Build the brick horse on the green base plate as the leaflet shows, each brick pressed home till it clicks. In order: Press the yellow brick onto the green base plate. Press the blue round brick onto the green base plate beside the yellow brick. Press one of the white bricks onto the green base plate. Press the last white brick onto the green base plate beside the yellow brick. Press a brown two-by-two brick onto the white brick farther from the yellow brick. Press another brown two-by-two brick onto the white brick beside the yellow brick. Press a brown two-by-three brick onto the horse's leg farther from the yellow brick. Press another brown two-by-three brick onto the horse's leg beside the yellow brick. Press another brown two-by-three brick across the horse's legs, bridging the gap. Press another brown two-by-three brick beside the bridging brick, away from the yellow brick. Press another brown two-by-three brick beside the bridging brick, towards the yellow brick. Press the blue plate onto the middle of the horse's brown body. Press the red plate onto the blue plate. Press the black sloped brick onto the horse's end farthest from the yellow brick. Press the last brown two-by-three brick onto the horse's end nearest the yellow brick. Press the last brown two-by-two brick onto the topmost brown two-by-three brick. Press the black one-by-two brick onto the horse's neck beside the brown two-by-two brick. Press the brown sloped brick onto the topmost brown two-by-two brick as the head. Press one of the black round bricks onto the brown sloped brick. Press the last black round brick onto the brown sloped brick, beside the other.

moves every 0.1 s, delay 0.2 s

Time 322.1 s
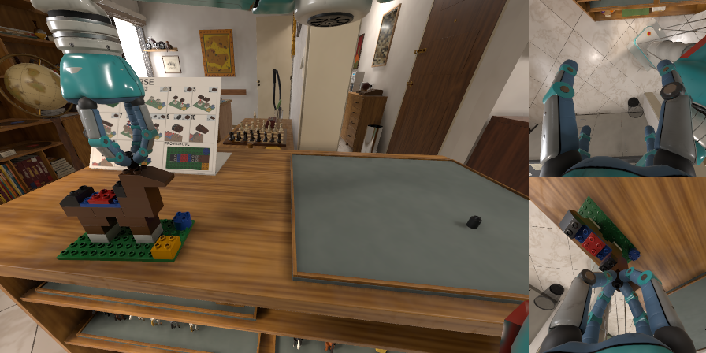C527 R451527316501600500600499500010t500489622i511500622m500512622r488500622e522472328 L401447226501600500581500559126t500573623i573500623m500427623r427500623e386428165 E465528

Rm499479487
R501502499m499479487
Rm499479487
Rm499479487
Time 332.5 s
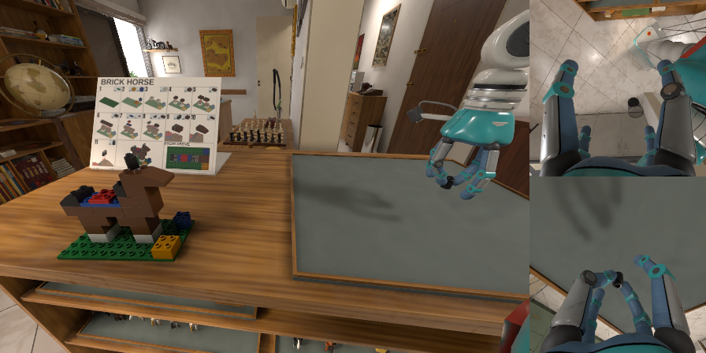C527 R583543331500600500600500499010t500489623i539500628m500512623r461500629e626442296 L401447226501600500581500559126t500573623i573500623m500427623r427500623e386428165 E465528

R448489509
R448486504
R448485500e480522533
R449483496
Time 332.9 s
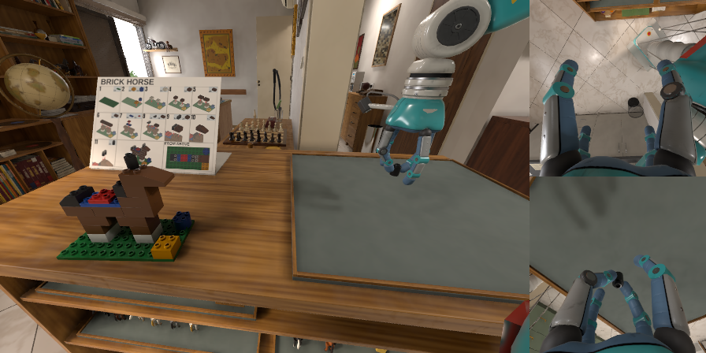C527 R561538336500600500600500499010t500489623i539500628m500512623r461500629e621453310 L401447226501600500581500559126t500573623i573500623m500427623r427500623e386428165 E465528

R449481492
R451480488
R452479487
R452478485
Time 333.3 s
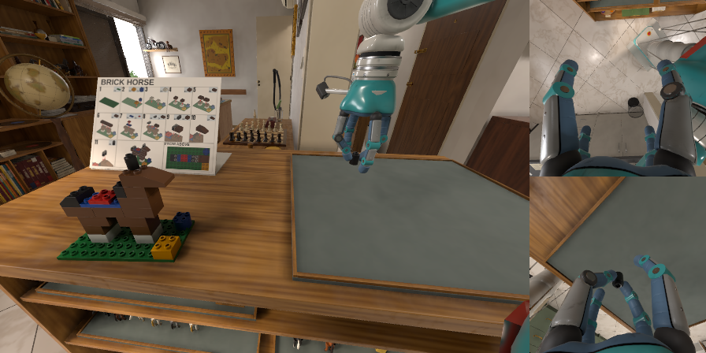C527 R538531333500600500600500499010t500489623i539500628m500512623r461500629e609462324 L401447226501600500581500559126t500573623i573500623m500427623r427500623e386428165 E465528

R452479484
R453479483
R453479482e449499518
R453479481
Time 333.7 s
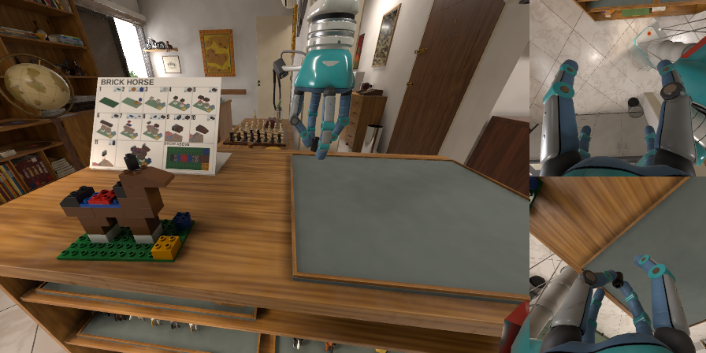C527 R518522326500600500600500499010t500489623i539500628m500512623r461500629e590466334 L401447226501600500581500559126t500573623i573500623m500427623r427500623e386428165 E465528

R452481481
R451482482500500501500
R451484483
R450487483
